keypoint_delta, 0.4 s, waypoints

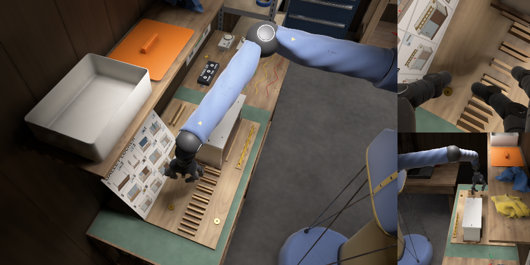R -82 1164 653, -10 98 17, 99 10 2, 60, tips 0 -29 176, 15 83 179, -15 23 177. Base. Camera 1332, -1 79 61, 100 1 0

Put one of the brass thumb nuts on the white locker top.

R465546461513505483496499490t500503501i500485499m500502501 B500500500
